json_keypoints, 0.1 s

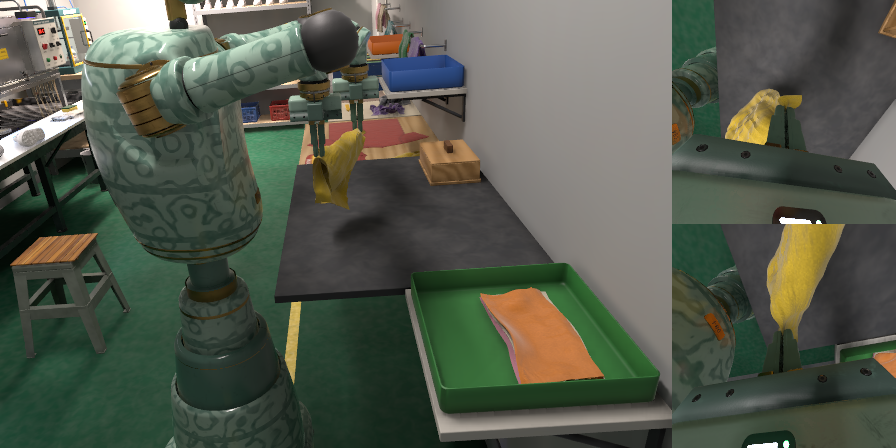R 298 -6 241, -1 -1 -100, 100 0 -1, 2. L 393 175 242, 0 0 -100, 100 0 0, 2. Base. Camera 345 -1147 583, -2 91 -42, 100 -1 -7
{"right": {"points": [298.7, -5.3, 361.0, 286.7, -6.5, 241.1, 308.7, -6.5, 240.9]}, "left": {"points": [392.8, 175.2, 361.6, 403.7, 174.7, 241.6, 381.8, 174.7, 241.6]}, "base": [0.0, 0.0, 0.000]}

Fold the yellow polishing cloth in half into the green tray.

{"right": {"points": [309.4, -6.4, 343.6, 298.3, -7.1, 223.7, 318.3, -7.2, 223.6]}, "left": {"points": [402.5, 174.3, 344.2, 412.4, 174.3, 224.2, 392.4, 174.4, 224.2]}, "base": [0.1, -0.1, 0.000]}
